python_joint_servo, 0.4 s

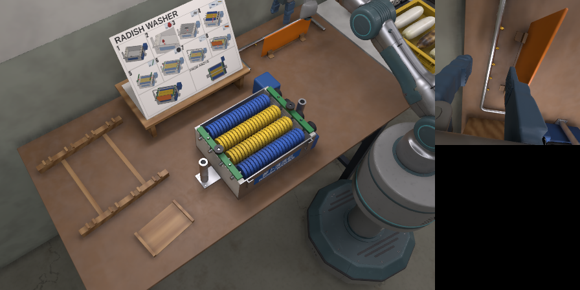R joints -9 60 37 0 85 -90, 762 114 106, -5 -1 -100, -99 -15 5, 64. Torso joints 72. Base. Camera -240 927 1172, 46 -23 -86, -44 -90 0
arm.servo_j([-0.155, 1.052, 0.644, -0.001, 1.490, -1.563])
arm.gripper.move(0.064)
torso.move(0.072)
base.move(0.000, 0.000, 0.000)

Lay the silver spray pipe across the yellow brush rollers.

arm.servo_j([-0.153, 1.151, 0.619, 0.001, 1.470, -1.567])
